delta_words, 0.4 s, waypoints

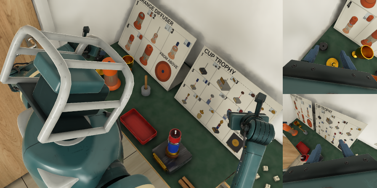R 330 906 598, 4 68 73, 100 0 -5, 59. L -222 1151 1142, 31 74 60, 89 0 -46, 68. Base. Camera 2021, 0 80 60, 100 0 0

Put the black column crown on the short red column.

R right 0 L left 15 down 43 away 16 ccw 6 B500500500
